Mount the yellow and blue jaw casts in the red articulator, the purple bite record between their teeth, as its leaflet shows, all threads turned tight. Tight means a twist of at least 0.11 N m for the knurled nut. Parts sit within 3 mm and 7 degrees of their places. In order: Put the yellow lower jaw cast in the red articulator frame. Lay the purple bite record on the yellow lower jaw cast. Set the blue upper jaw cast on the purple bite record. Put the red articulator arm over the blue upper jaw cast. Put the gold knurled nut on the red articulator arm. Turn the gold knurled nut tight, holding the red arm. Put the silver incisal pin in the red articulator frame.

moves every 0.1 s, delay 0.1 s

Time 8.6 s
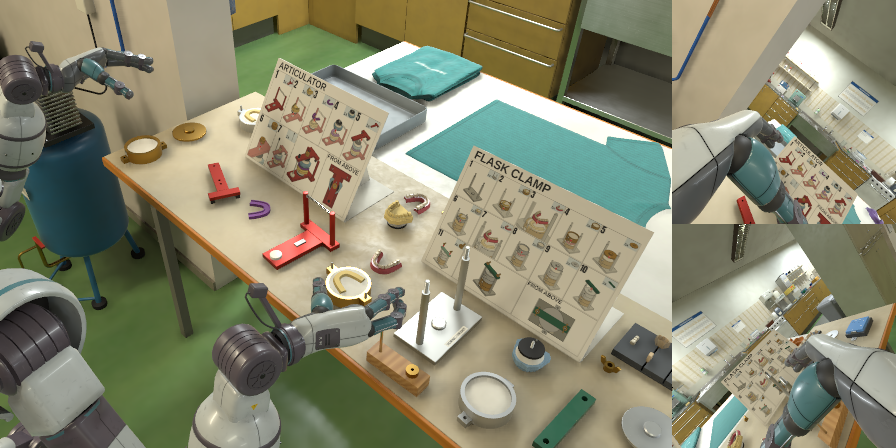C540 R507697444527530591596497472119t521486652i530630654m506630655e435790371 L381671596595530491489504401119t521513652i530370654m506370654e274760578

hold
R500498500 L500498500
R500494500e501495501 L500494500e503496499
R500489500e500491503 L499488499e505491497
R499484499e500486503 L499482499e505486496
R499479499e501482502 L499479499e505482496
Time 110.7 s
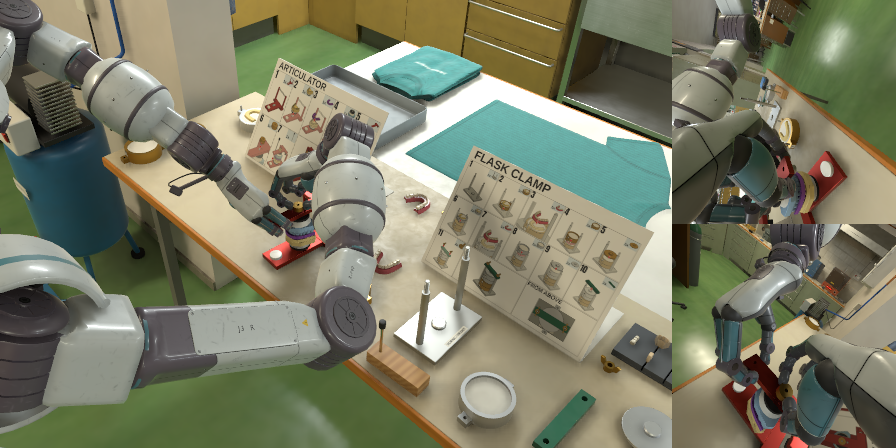C540 R477728542498600501414498552006t516538634i534574636m508556588e495698424 L463728530546581537438500578027t521467653i530420655m506419654e330630569

Rt509504498i495496498
Ri496496498
Rt503499499i497500499
Rt502499499i499503499
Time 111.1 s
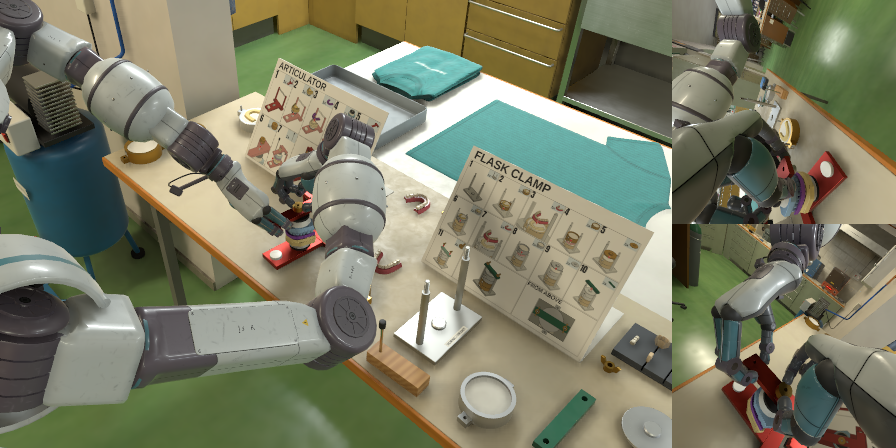C540 R478728542498600501414498552009t523536634i527575636m508556588e495698424 L464728530546581537438500578027t521467653i530420655m506419654e330630569

Rt502498499i500505499
Rt499498500i503503500
Rt493499500i507501500
Rt487501500i511497500
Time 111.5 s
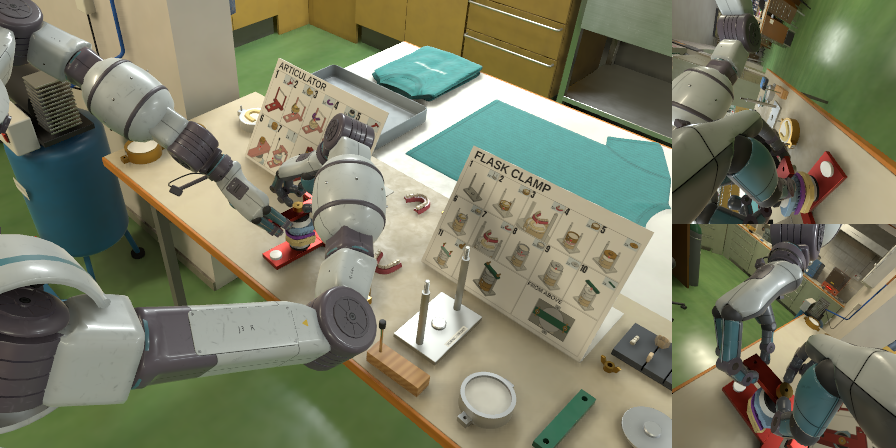C540 R477728542498600501414498552014t524533634i528580635m508556588e495698424 L463728530546581537438500578027t521467653i530420655m506420654e330630569

Rt486504500i511495500
Rt491505500i507494500
Rt498506500i501494500
Rt504508499i497492498
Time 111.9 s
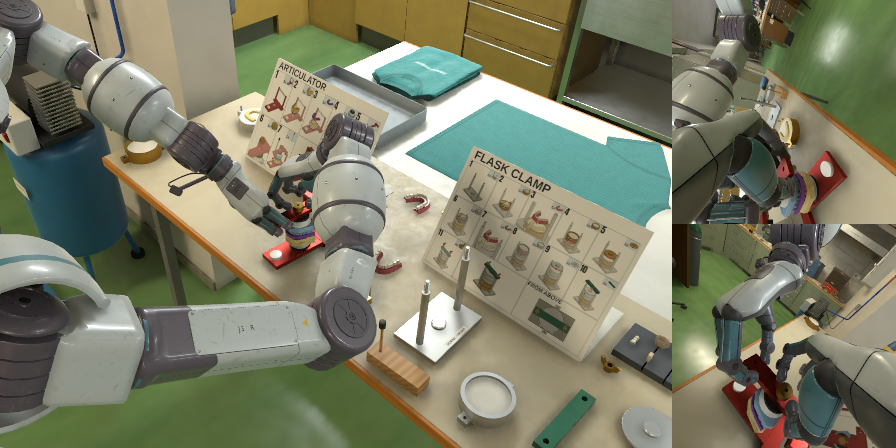C540 R477728542498600501414498552007t509537634i541574635m508556588e495698424 L463728530546581537438500578027t521467653i530420655m506420654e330630569

Rt506508499i496493498
Rt505504499
Rt505503499i496496498
Rt506502499i495497498
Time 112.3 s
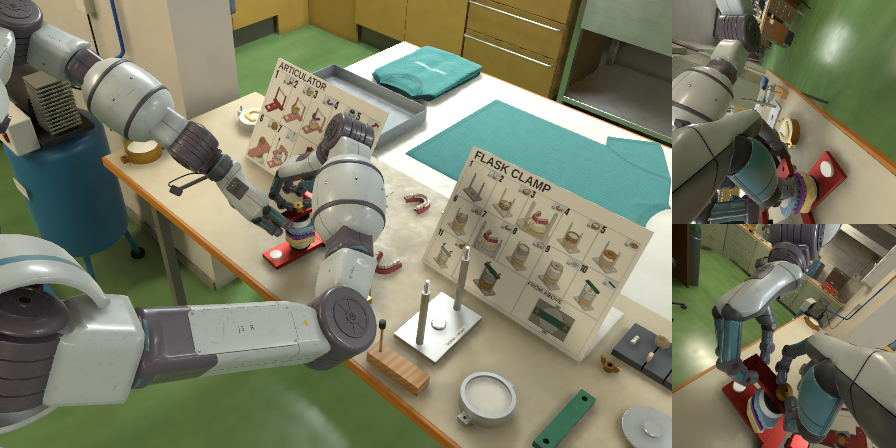C540 R477728542498600501414498552002t512541634i539571636m508556588e495698424 L463728530546581537438500578027t521467653i530420655m506419654e330630569

Rt507502499i494498498
Rt508502498i494498497
Rt508503498i494497497
Rt509503498i495496497
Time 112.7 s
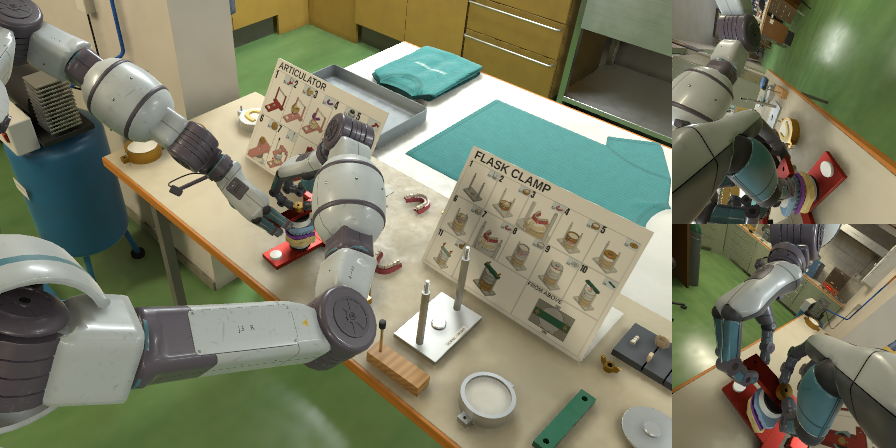C540 R477728542498600501414498552007t517538634i533574636m508556588e495698424 L463728530546581537438500578027t521467653i530420655m506419654e330630569

Rt508504498i496496498
hold
Rt503499500i498501500
Rt501497500i499504500
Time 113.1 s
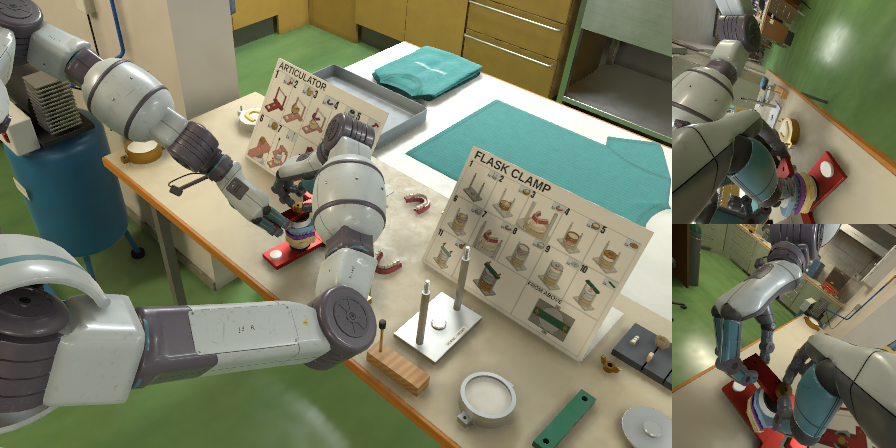C540 R478728542498600501414498552009t524536634i527576636m508556588e495698424 L464728530546581537438500578027t521467653i530420655m506419654e330630569

Ri500504500
Rt495499499i505502499
Rt489501500i510499500
Rt486503500i513495500
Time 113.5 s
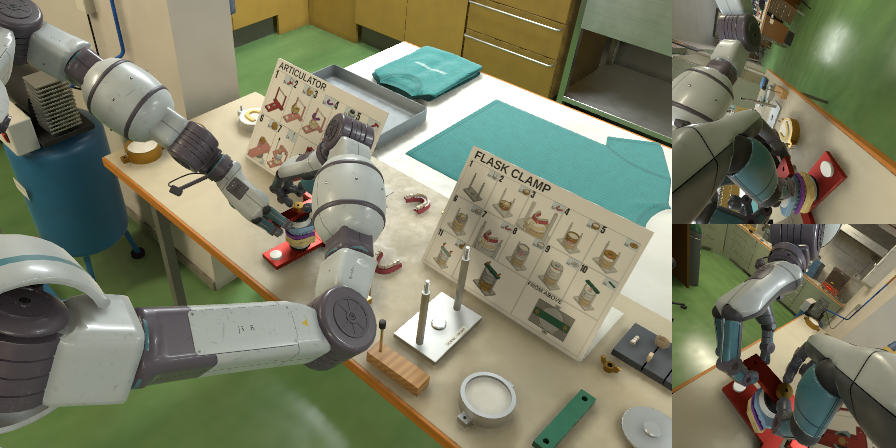C540 R477728542498600501414498552014t522533634i530580635m508556588e495698424 L463728530546581537438500578027t521467653i530420655m506419654e330630569

Rt489505500i509494500
Rt496505499i504494499 Lt503482495i499512496
Rt502507499i498493498
Rt505508499i496493498
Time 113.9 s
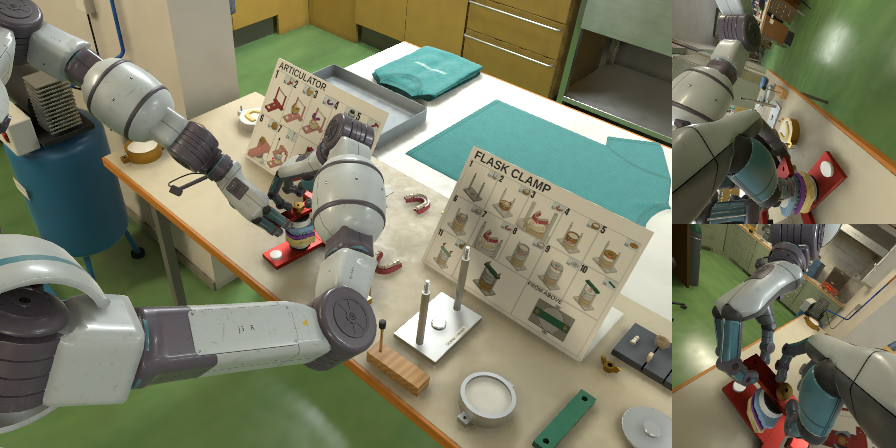C540 R477728542498600501414498552005t510539633i541573635m508556588e495698424 L463728530546581537438500578027t521467653i530420655m506419654e330630569

Rt505505500
Rt505503500i497496499
Rt506502499i496497498
Rt507502499i495497498
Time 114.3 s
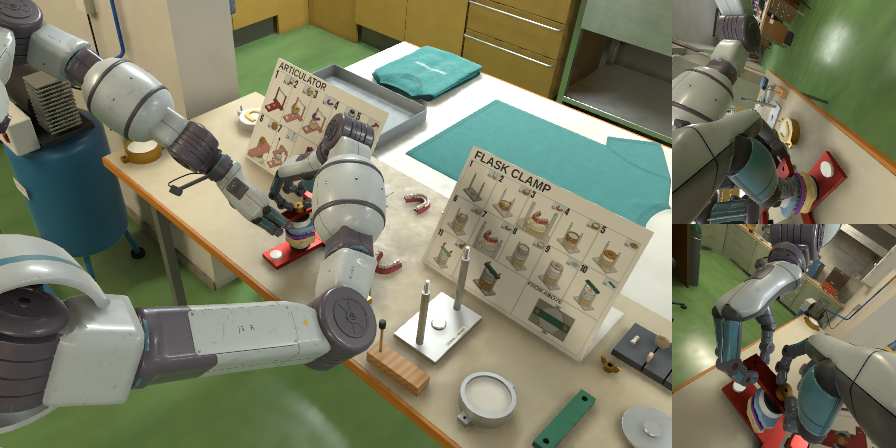C540 R477728542498600501414498552002t512541634i539571635m508556588e495698424 L463728530546581537438500578026t522466653i530420655m506419654e331630569

Rt508502499i494498498
Rt508502498i493498498
Rt509503498i494497498
Rt508504498i495496498
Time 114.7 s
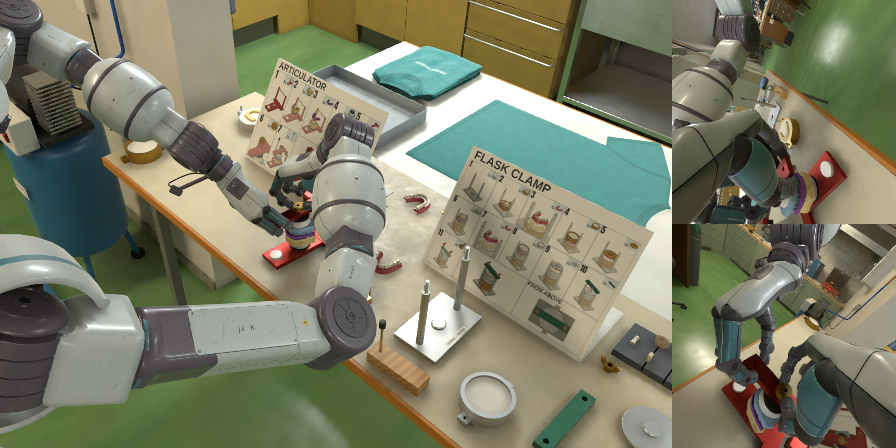C540 R477728542498600501414498552008t518537634i532575636m508556588e495698424 L463728530546581537438500578026t522466653i530420655m506419654e331630569

Rt507505498i496496498
Rt503499499i497501499
Rt502498499i499504499
Rt501497499i500504499
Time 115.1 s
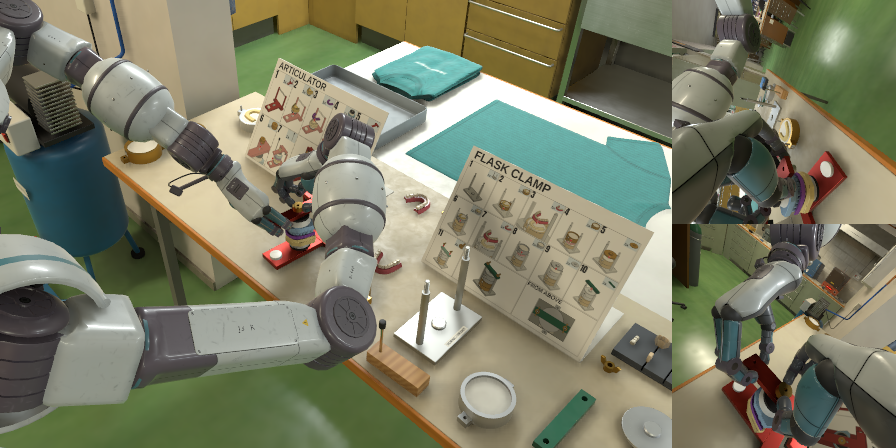C540 R478728542498600501414498552011t524535634i526577636m508556588e495698424 L463728530546581537438500578026t522466653i530420655m506419654e331630569

Rt498498500i504503500
Rt492500500i508500500
Rt487502500i512496500
Rt487505500i511494500
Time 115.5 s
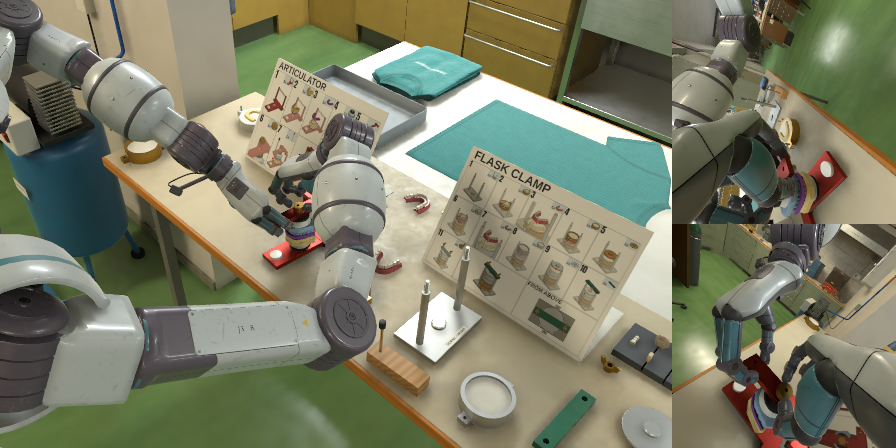C540 R477728542498600501414498552014t519533633i533580635m508556588e495698424 L463728530546581537438500578026t522466653i530420655m506419654e330630569

Rt493505500i506494500
Rt499507500i500494500
Rt504508499i496493498
Rt505507499i496493498
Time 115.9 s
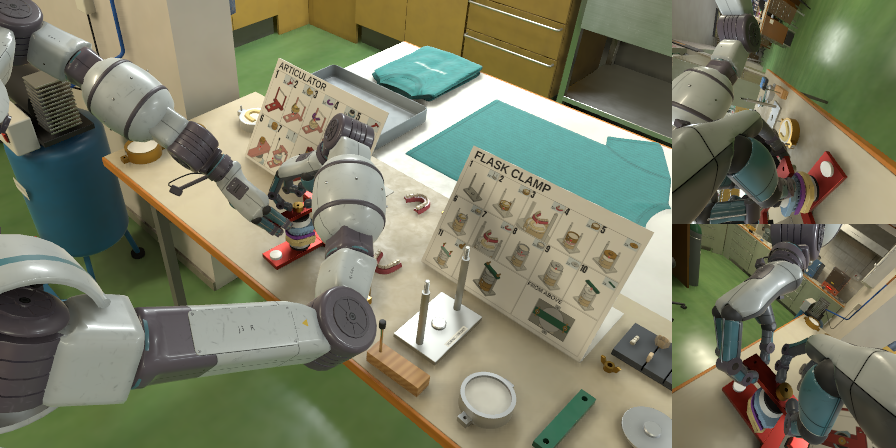C540 R477728542498600501414498552003t510540634i540572635m508556588e495698424 L463728530546581537438500578026t522466653i530420655m506419654e330630569

Rt505504499i497495498
Rt505502499i496496498
Rt506502499i495497498
Rt507501499i494498498
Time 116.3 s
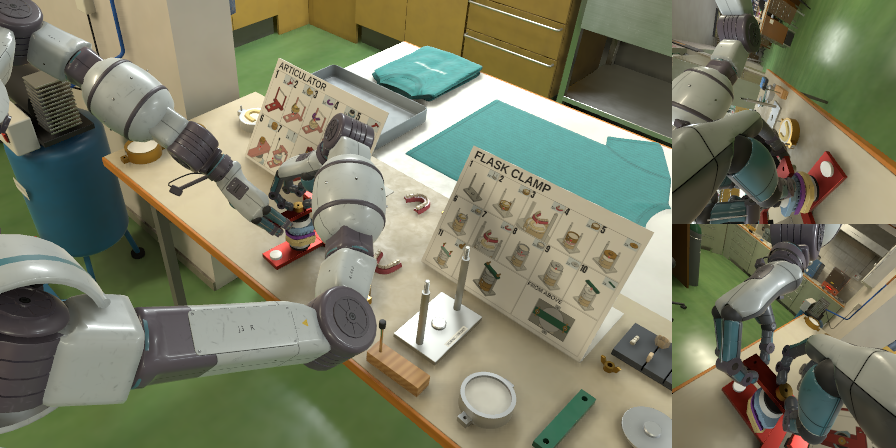C540 R477728542498600501414498552003t513541634i538571636m508556588e495698424 L463728530546581537438500578026t522466653i530420655m506419654e330630569

Rt509502499i494498498 Lt502483496m501505498
Rt509503498i494497497
Rt509503498i495496497
Rt508504498i496496498
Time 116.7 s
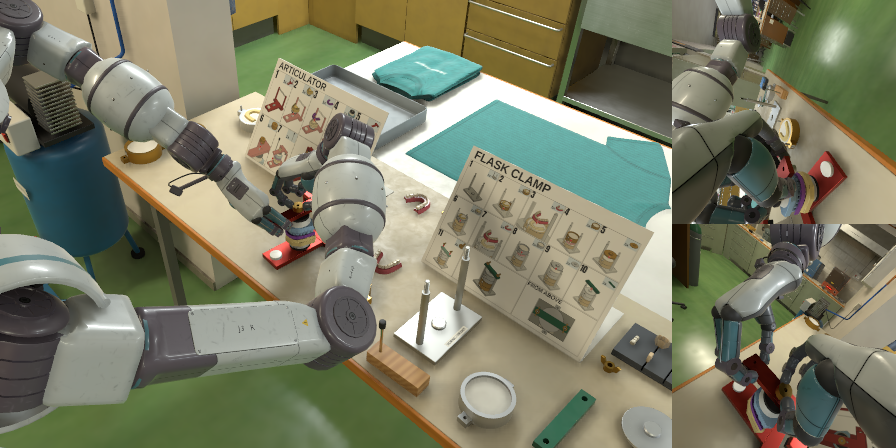C540 R477728542498600501414498552008t520537634i531575636m508556588e495698424 L464728530546581537438500578027t522467653i530420655m506419654e331630569

Ri497495498
Rt502499500i498502500
Rt501497499i499505499
Rt500498499i502504499
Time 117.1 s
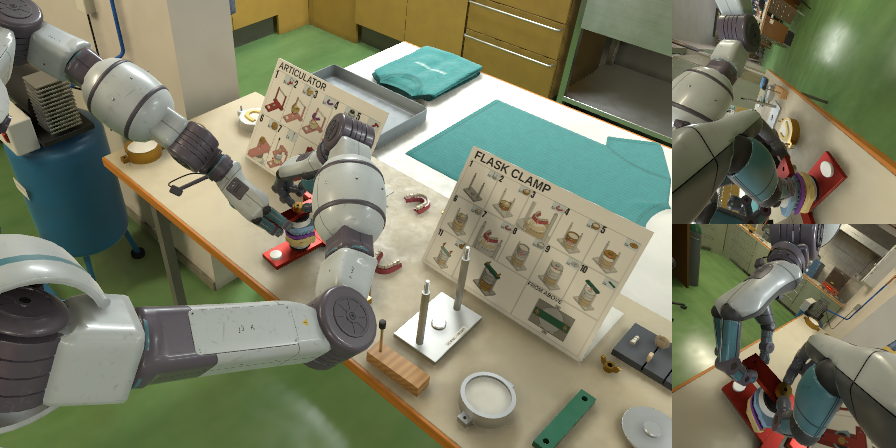C540 R478728542498600501414498552011t524535634i526577636m508556588e495698424 L464728530546581537438500578027t522467653i530420655m507420654e330630569

Rt495499500i507501500
Rt488501500i511497500
Rt486504500i513495500
Rt490505500i508495500
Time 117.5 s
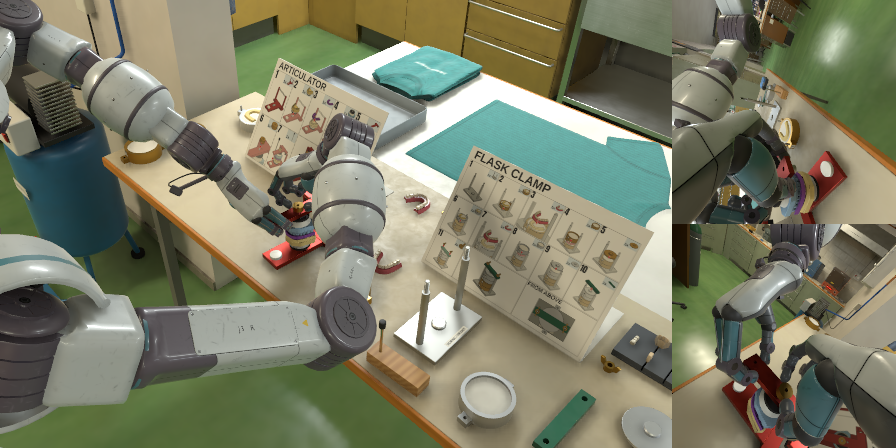C540 R477728542498600501414498552013t516534634i536578635m508556588e495698424 L463728530546581537438500578027t522467653i530420654m507420654e330630569

Rt497506500i502494500
Rt503507500i497493499
Rt505508499i495492498
Rt505505499i496495498
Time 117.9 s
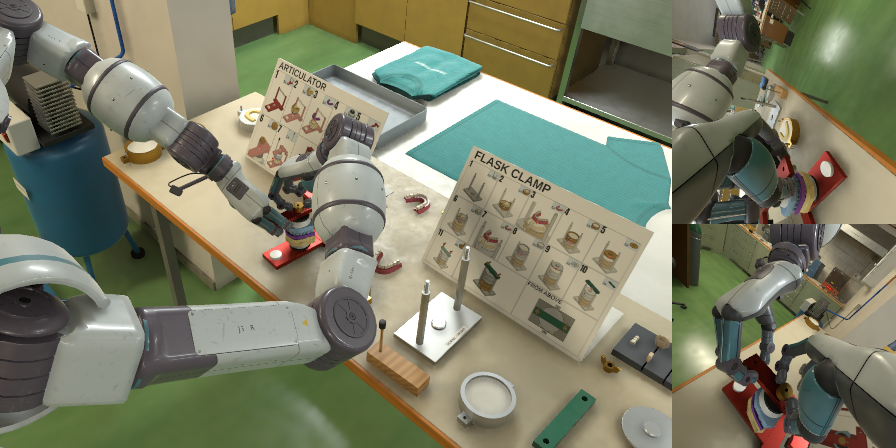C540 R477728542498600501414498552002t511541634i540571635m508556588e495698424 L463728530546581537438500578027t522467653i530420654m507420654e330630569

Rt505503499
Rt506502499i496497498
Rt507502499i495497498
Rt508502498i494498497
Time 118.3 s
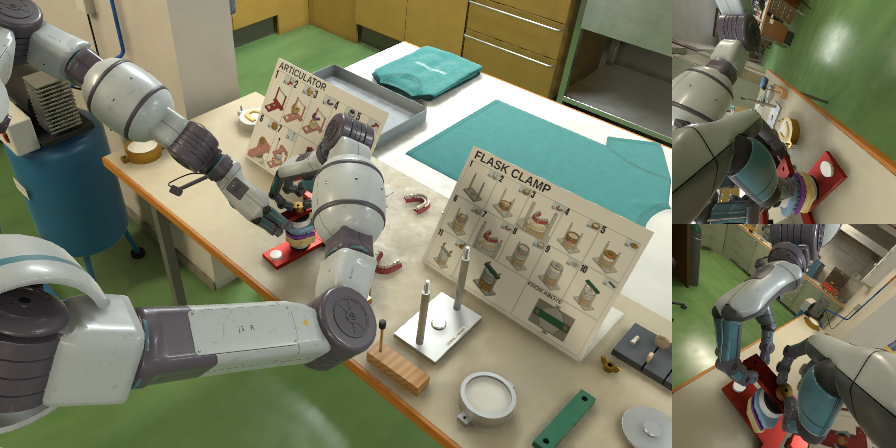C540 R477728542498600501414498552003t513540634i537572636m508556588e495698424 L463728530546581537438500578027t522467653i530420654m507420654e330630569

Rt509502498i494497497
Rt509503498i494497498
Rt508504498i495496498
Rt507505498i496495498
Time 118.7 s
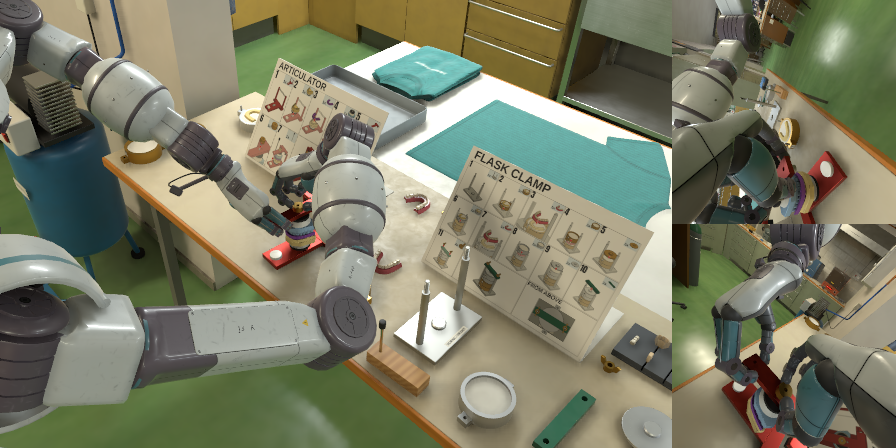C540 R477728542498600501414498552009t521536634i530575636m508556588e495698424 L464728530546581537438500578027t522467653i530420654m507420654e331630569

Rt504499499i498501499
Rt502498499i499504499
Rt501498499i501504499
Rt496499500i504502500
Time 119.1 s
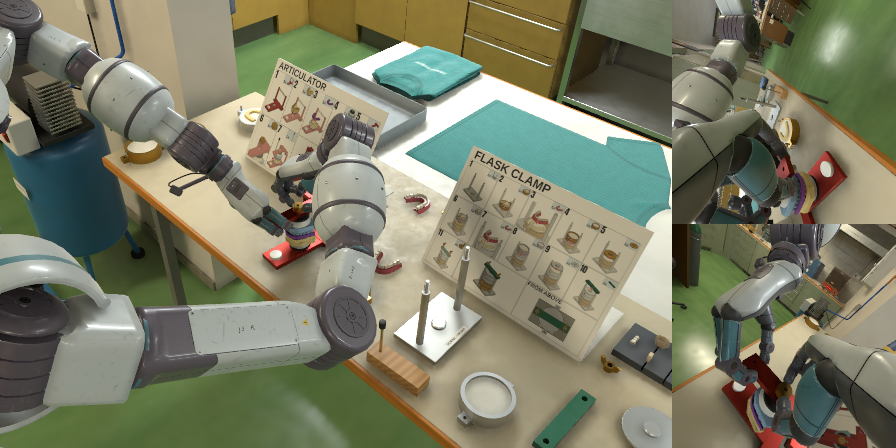C540 R478728542498600501414498552013t524534634i526579635m508556588e495698424 L463728530546581537438500578027t522467653i530420654m507420654e330630569

Rt490500500i509499500
Rt486503500i512496500
Rt488504500i511495500
Rt494505500i505494500
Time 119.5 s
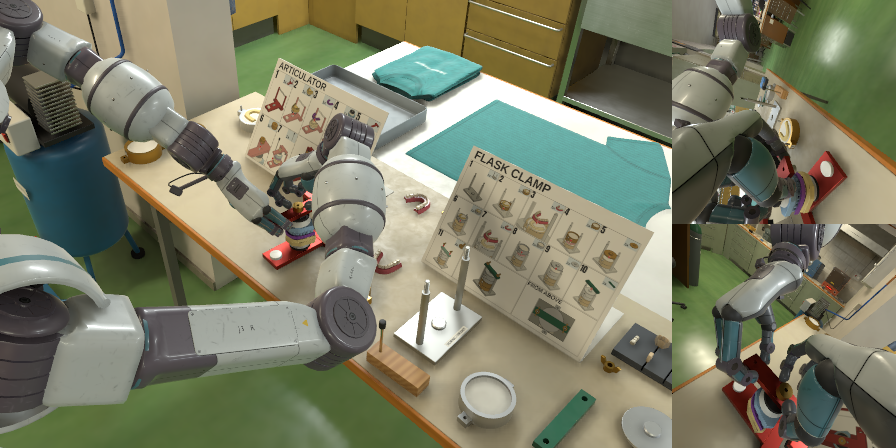C540 R477728542498600501414498552011t513535634i538577635m508556588e495698424 L463728530546581537438500578027t522467653i530420654m507420654e330630569

Rt501507499i499493499
Rt505508499i496492498
Rt506506499i496494498
hold
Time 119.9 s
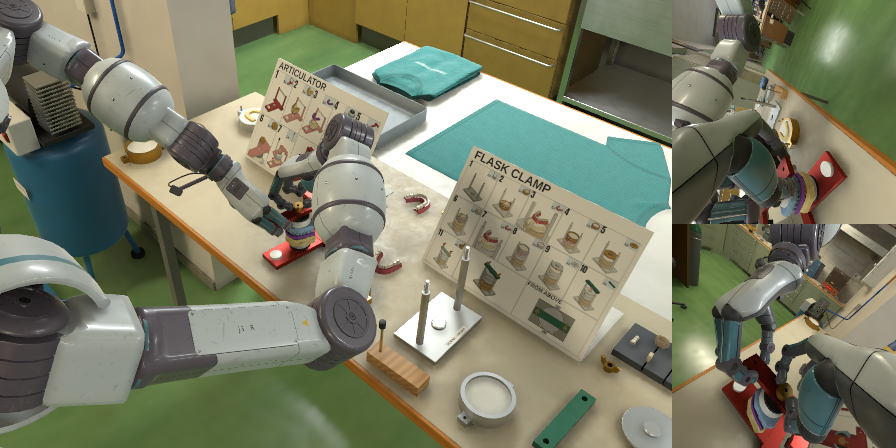C540 R477728542498600501414498552002t511541633i539571635m508556588e495698424 L463728530546581537438500578027t522467653i530420654m507420654e330630569

Rt506503499i496496498
Rt507502499i495497498
Rt508501499i494498498
Rt509502499i494498498
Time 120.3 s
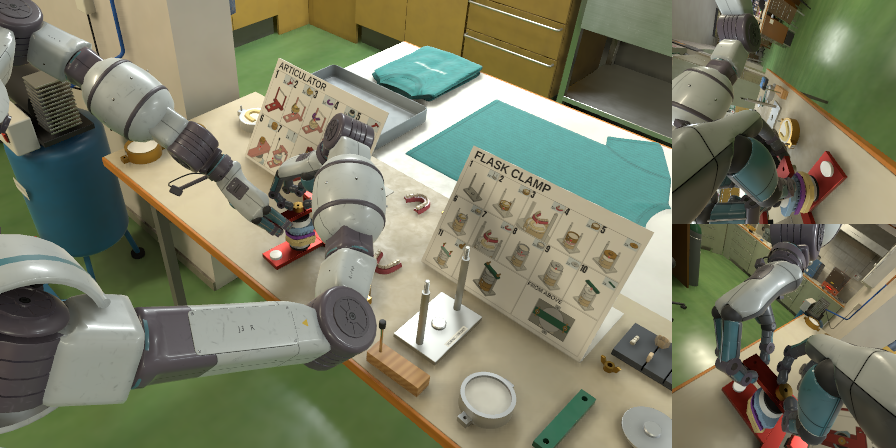C540 R477728542498600501414498552004t514539634i537572636m508556588e495698424 L463728530546581537438500578027t522467653i530420654m507420654e330630569

Rt509503498i494497497
Rt508504498i494496498
Rt508504498
Rt504499500i497500500
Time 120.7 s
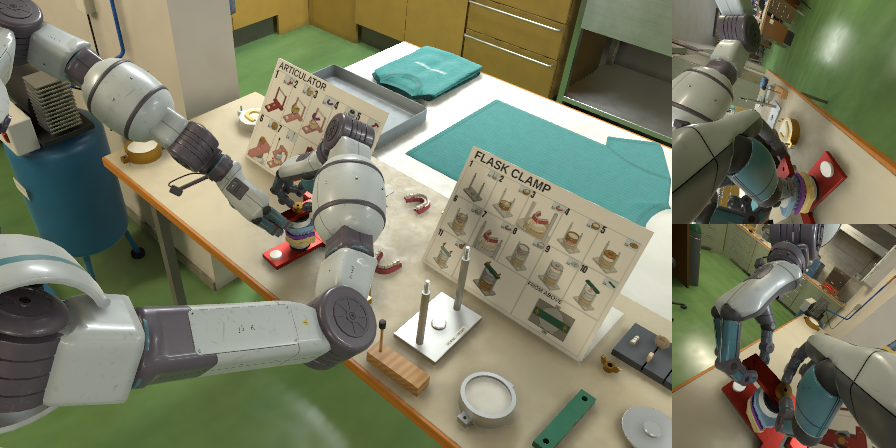C540 R478728542498600501414498552009t521536634i529576636m508556588e495698424 L464728530546581537438500578027t522467653i530420654m507420654e331630569

Rt503498499i499502499
Rt502497499i500504499
R499501499t499498499i502503499
Rt493500500i507501500
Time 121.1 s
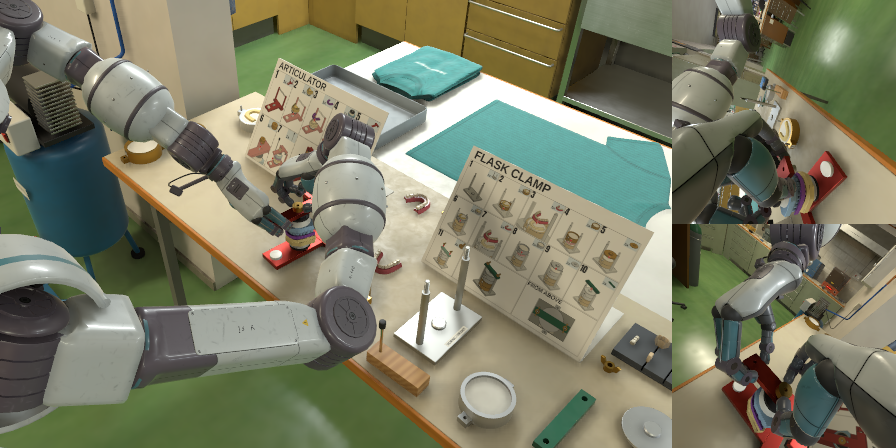C540 R477728542498600501414498552014t525533633i527579635m508556588e495698424 L463728530546581537438500578027t522467653i530420654m507420654e330630569

R500500500t488502500i512497500
Rt486504500i512494500
Rt491505500i507494500
Rt498506500i501494499
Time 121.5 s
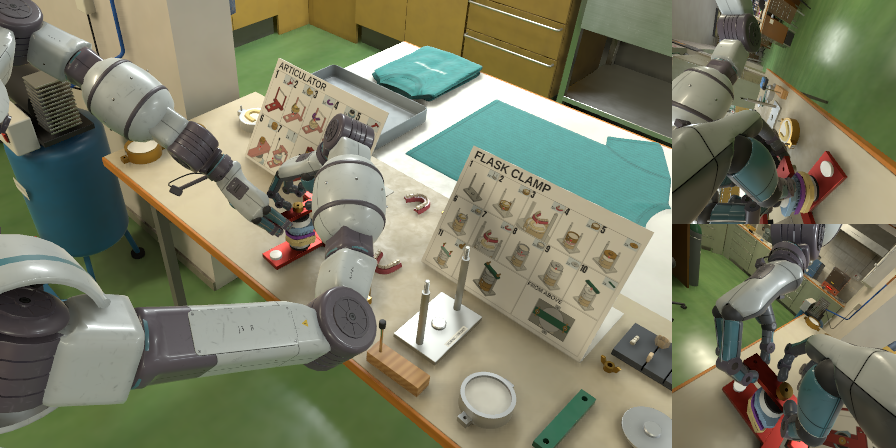C540 R477728542498600501414498552010t511536633i540576635m508556588e495698424 L463728530546581537438500578027t522467653i530420654m507420654e330630569

Rt504508499i497493498
Rt505508499i495493498
Rt505504500
Rt505503499i496496498
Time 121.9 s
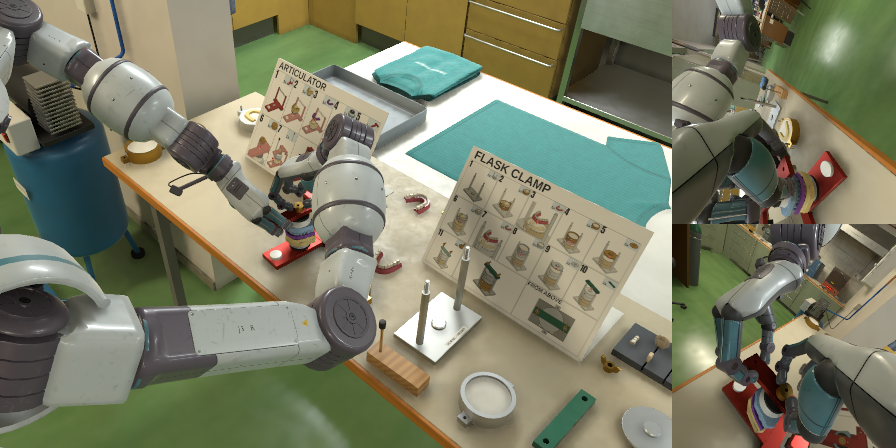C540 R477728542498600501414498552002t511541634i539571635m508556588e495698424 L463728530546581537438500578027t522467653i530420654m507420654e330630569

Rt507502499i496497498
Rt508502498i495497498
Rt509502498i494497498
Rt509503498i494497497
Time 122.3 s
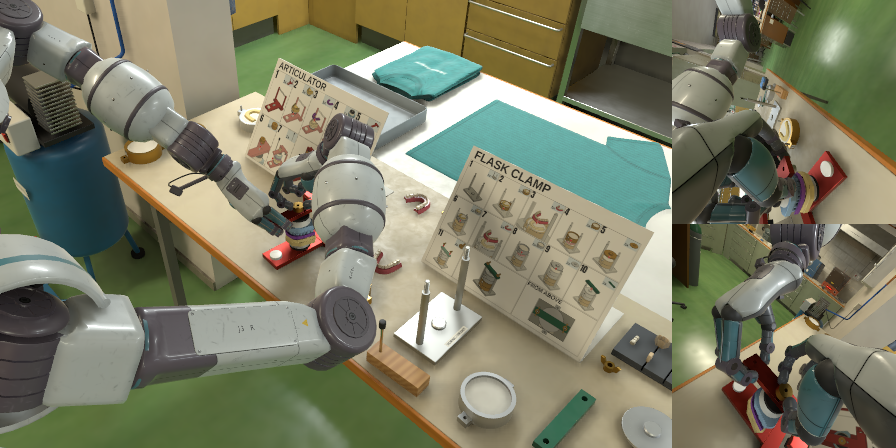C540 R477728542498600501414498552006t515538634i536573636m508556588e495698424 L463728530546581537438500578027t522467653i530420654m507419654e331630569

Rt509504498i494497497
Rt508504498i495496497
Rt507505498i497495498
Rt503499500i498501500
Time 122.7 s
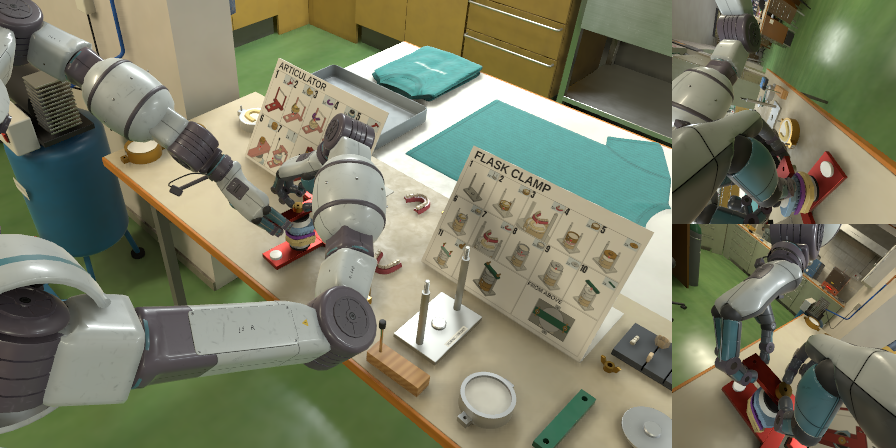C540 R478728542498600501414498552009t523536634i527576635m508556588e495698424 L464728530546581537438500578027t522467653i530420654m507419654e331630569

Rt502497500i500504500
Rt500497500i501504500
Rt496499499i506502499
Rt489501500i510498500
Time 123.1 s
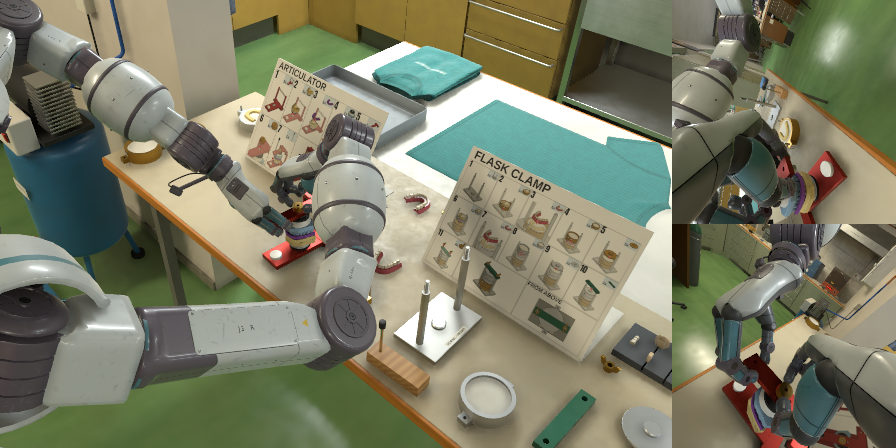C540 R477728542498600501414498552014t524533634i527580636m508556588e495698424 L463728530546581537438500578027t522467653i530420654m507419654e330630569

Rt486504500i513495500
Rt489505500i509494500
Rt495505499i503494499
Rt502507499i498493499
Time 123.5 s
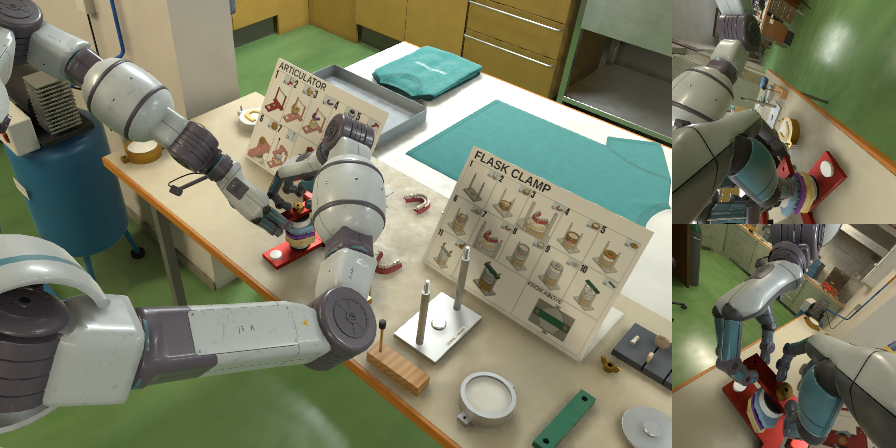C540 R477728542498600501414498552008t510537634i541575635m508556588e495698424 L463728530546581537438500578027t522467653i530420654m507419654e330630569

Rt505508499i496492498
Rt506505500i496494499
hold
Rt506503499i495496498
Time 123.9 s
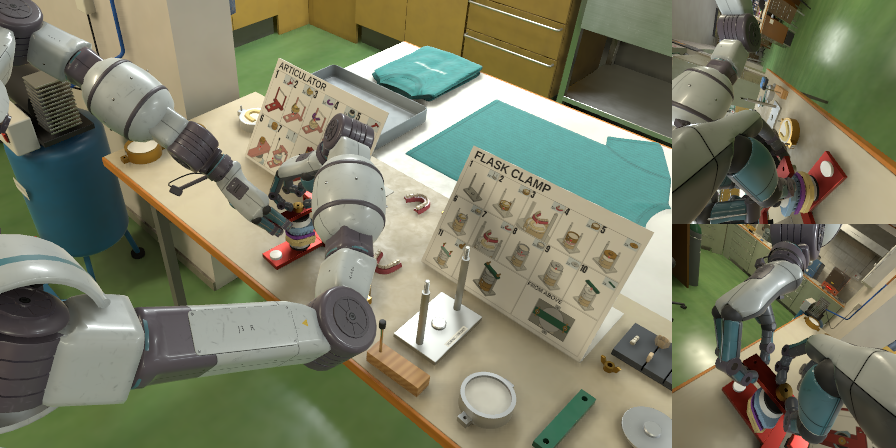C540 R477728542498600501414498552002t512541634i539571636m508556588e495698424 L463728530546581537438500578027t522467653i530420654m507419654e331630569

Rt507502498i494497497
Rt509502498i494497497 Lt501482495i500511497
Rt510502498i494497497
Rt509503498i494496497
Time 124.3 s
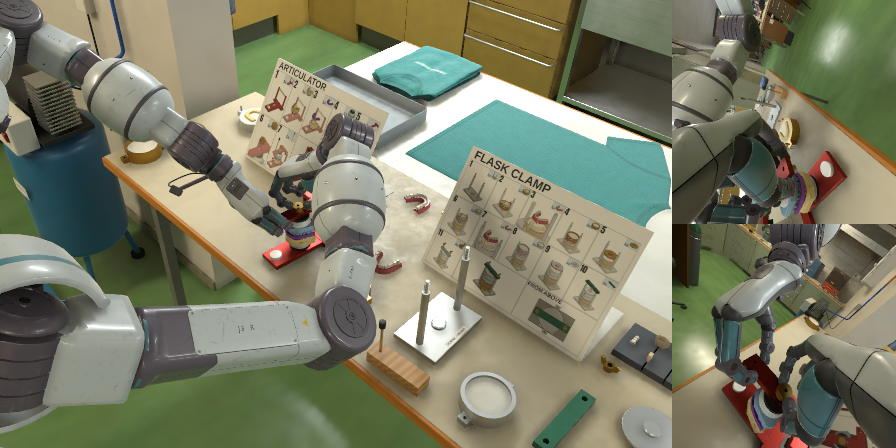C540 R477728542498600501414498552007t516538634i534574636m508556588e495698424 L463728530546581537438500578027t521466653i530420655m507419654e331630569

Rt508504498i494496498
Rt506505498
Rt503499500i498500500
Rt502498499i500503499
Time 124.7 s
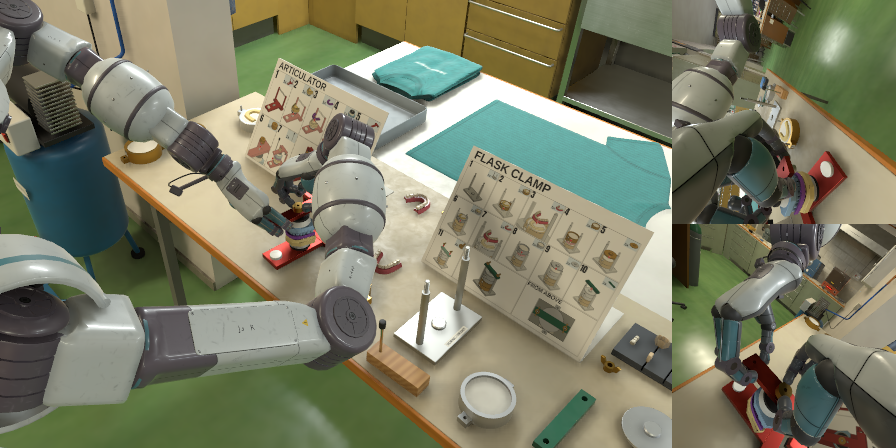C540 R477728542498600501414498552010t523536634i527576636m508556588e495698424 L464728530546581537438500578027t521466653i530420655m507419654e330630569

Rt501497499i500504499
Rt498498499i503503499
Rt492500500i508500500
Rt487502500i512496500
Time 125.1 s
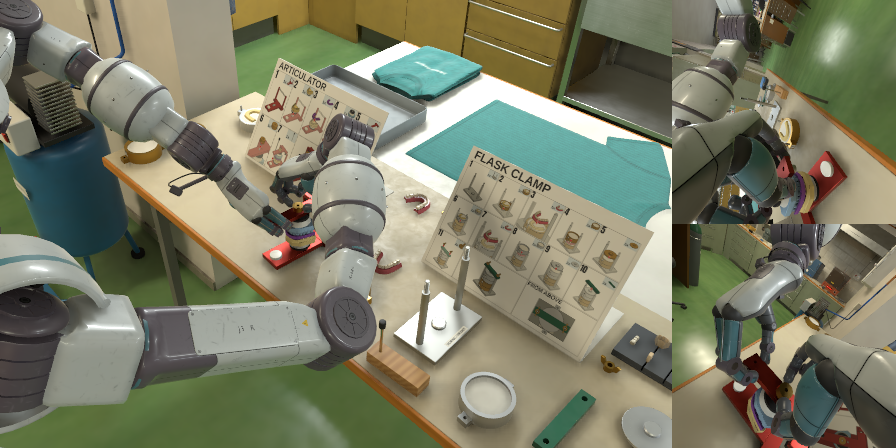C540 R477728542498600501414498552015t523533633i529580635m508556588e495698424 L463728530546581537438500578027t521466653i530420655m507419654e330630569

Rt487505500i511494500
Rt493505500i506494500
Rt499507500i500494500
Rt504508500i496493499
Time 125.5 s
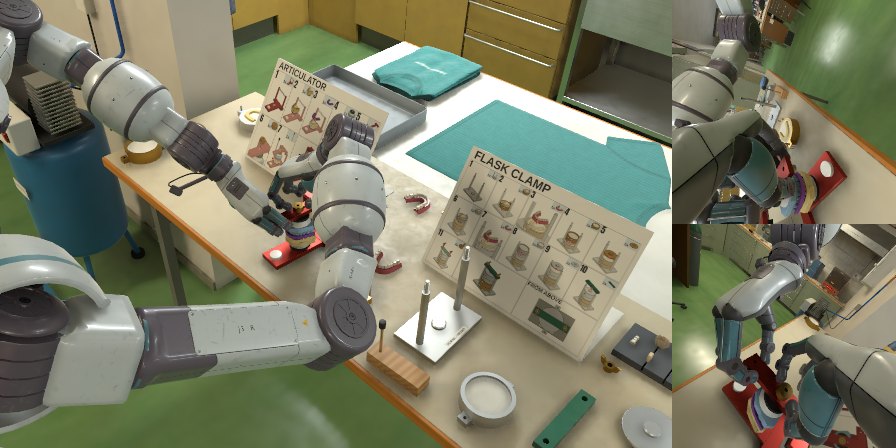C540 R477728542498600501414498552007t510538633i541574635m508556588e495698424 L463728530546581537438500578027t521466653i530420655m507419654e330630569

Rt505507499i496493498
Rt505504499i496495498
Rt506503499
Rt507502499i495497498
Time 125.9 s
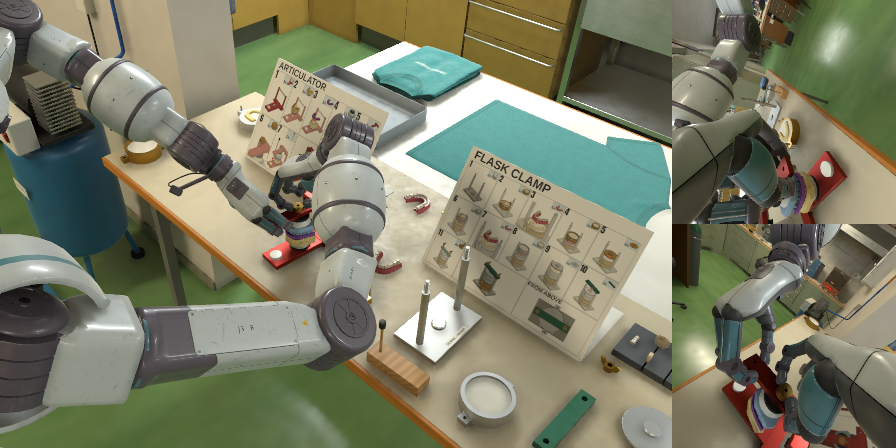C540 R477728542498600501414498552003t512541634i539572636m508556588e495698424 L463728530546581537438500578027t521466653i530420655m507419654e330630569

Rt508502498i495497497
Rt508503498i493497497
Rt509503498i494497497
Rt508504498i494496498
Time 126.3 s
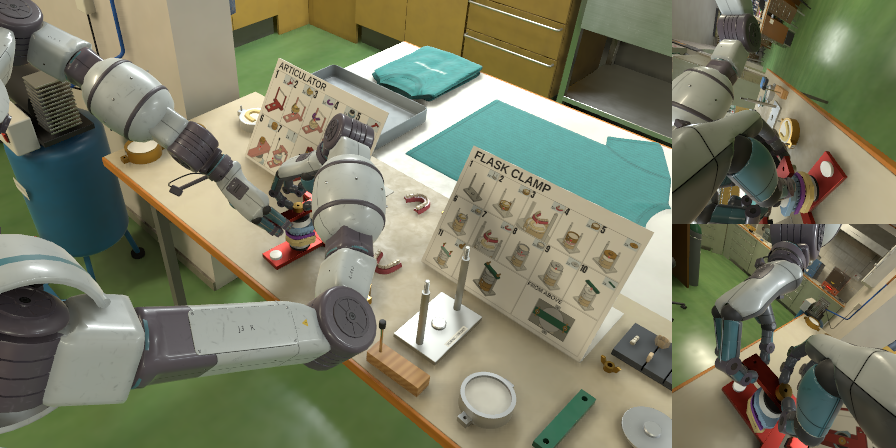C540 R477728542498600501414498552008t518537634i533575636m508556588e495698424 L463728530546581537438500578027t521466653i530420655m507419654e330630569

Rt507504498i496495498
Rt505505498
Rt502499499i499502499
Rt501497499i500505499
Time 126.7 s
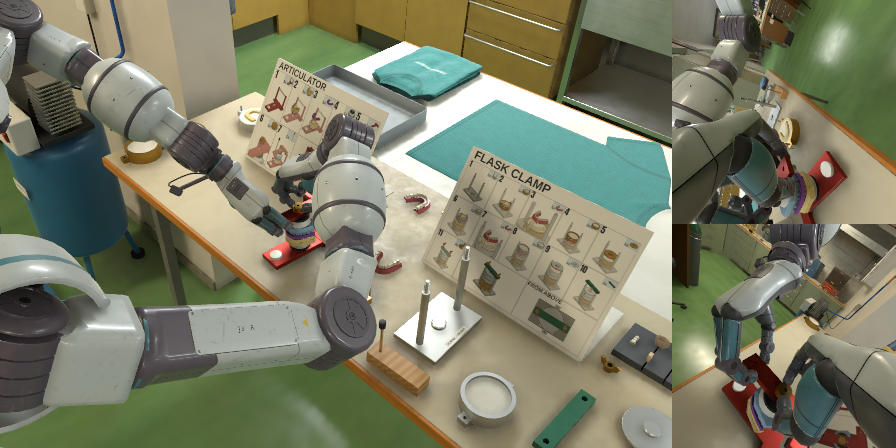C540 R478728542498600501414498552009t524536634i527575636m508556588e495698424 L464728530546581537438500578027t521466653i530420655m507419654e330630569

Rt499498500i501504500
Rt494499500i506502500
Rt489501500i511498500
Rt487504500i513495500
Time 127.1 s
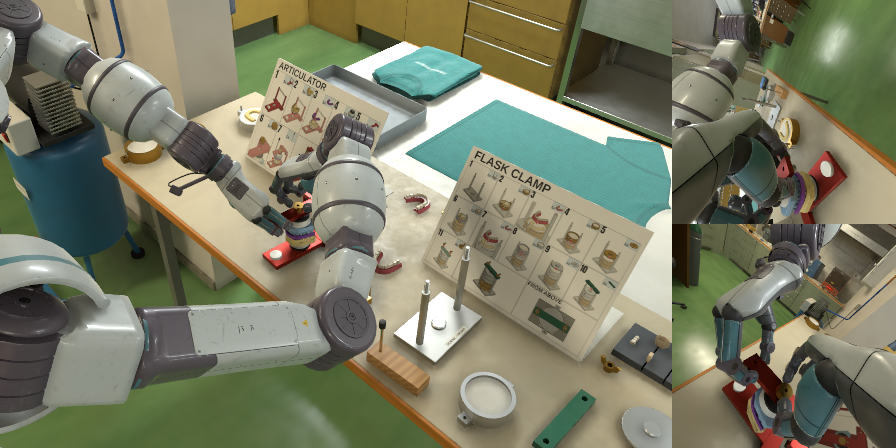C540 R477728542498600501414498552014t521534634i531580636m508556588e495698424 L463728530546581537438500578027t521466653i530420655m507419654e330630569

Rt490505500i508494500
Rt497506500i502494500
Rt502507499i497493498
Rt505507499i495492498
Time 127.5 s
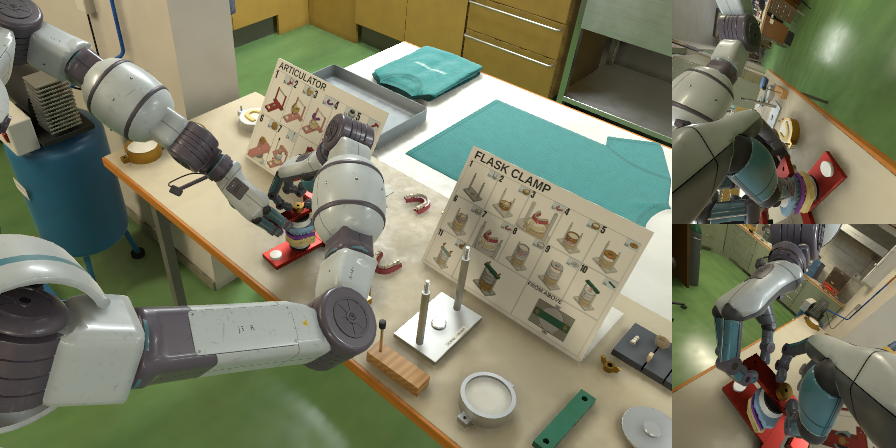C540 R477728542498600501414498552005t510539634i541573635m508556588e495698424 L463728530546581537438500578027t521466653i530420655m507419654e330630569

Rt505504499i496495498 Lt503482496i499512497m500505499
Rt505503499
Rt506503499i496497498
Rt507502499i495497498
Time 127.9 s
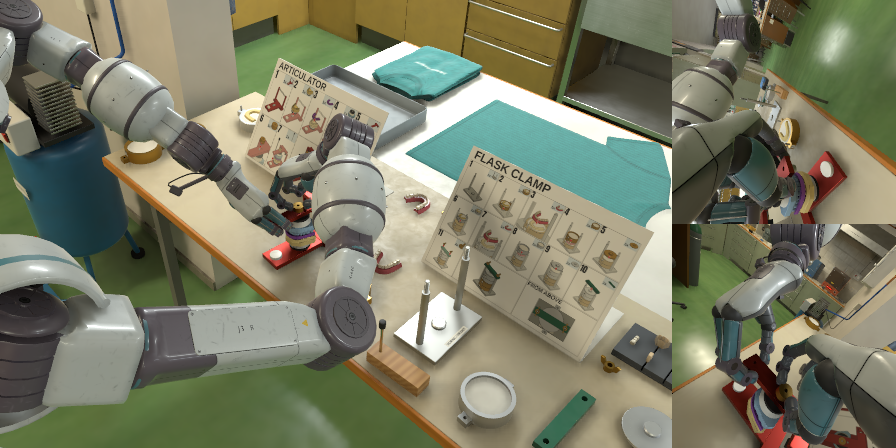C540 R477728542498600501414498552003t512540634i538571636m508556588e495698424 L463728530546581537438500578027t522466653i529419655m506419655e330630569

Rt508502498i494497497
Rt509502498i494497497
Rt508503498i494497497
Rt508504498i495496497
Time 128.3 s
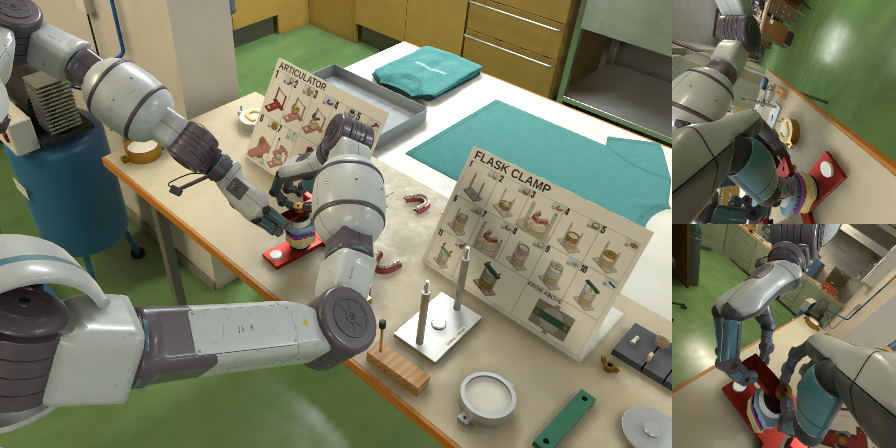C540 R477728542498600501414498552008t519537634i532575636m508556588e495698424 L463728530546581537438500578027t522466653i529419655m506419655e330630569

Ri496495498
Rt503499500i498501500
Rt501498500i499504500
Rt501497500i501505500
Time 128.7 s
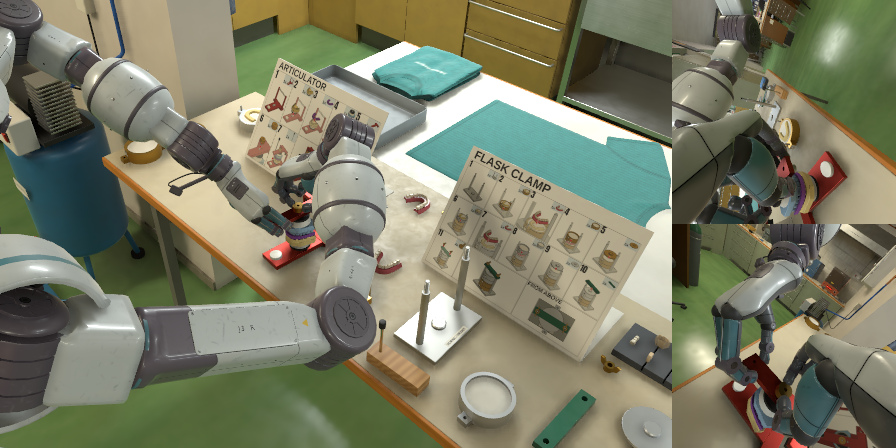C540 R478728542498600501414498552010t524535634i526577636m508556588e495698424 L463728530546581537438500578027t522466653i529419655m506419655e330630569

Rt496498499i504503499
Rt491500500i510499500
Rt486503500i512495500
Rt488505500i510494500
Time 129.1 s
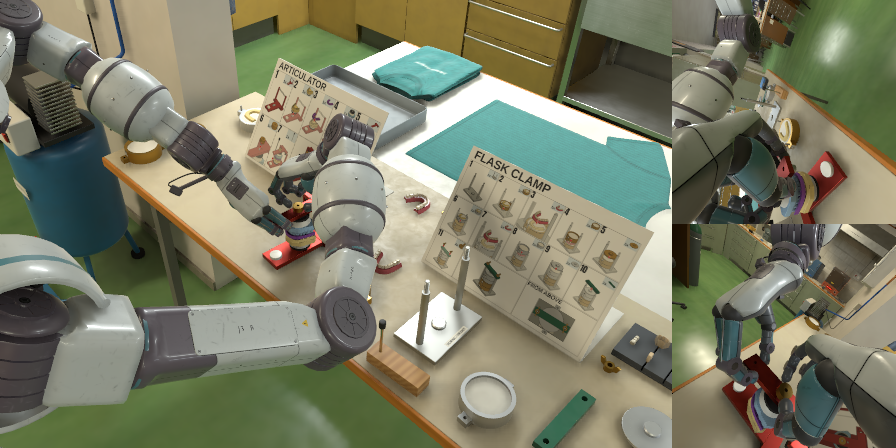C540 R477728542498600501414498552014t518534634i534579636m508556588e495698424 L463728530546581537438500578027t522466653i529419655m506419655e330630569

Rt494505500i504494500
Rt500507499i499494499
Rt504508499i496493498 Lt501483495
Rt506506499i496494498
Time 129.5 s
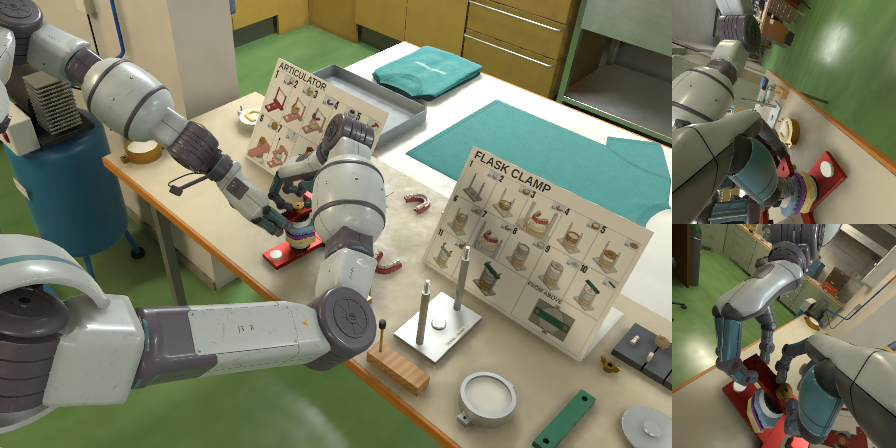C540 R477728542498600501414498552003t510541633i540572635m508556588e495698424 L463728530546581537438500578027t522466653i529419655m506419655e330630569

hold
Rt506502499i496496498
R500501500t506502499i495497498
Rt507502499i494497498
